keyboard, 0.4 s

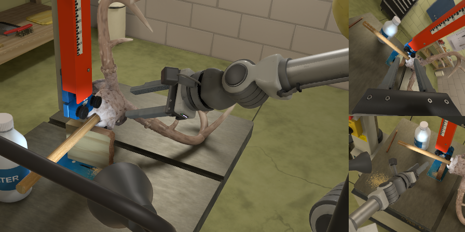R -43 412 717, -75 47 48, 10 -63 77, 39. Camera 660, 4 52 85, 100 -8 0

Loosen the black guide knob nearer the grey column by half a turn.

> a47 f53 w41 i8 q2 j7
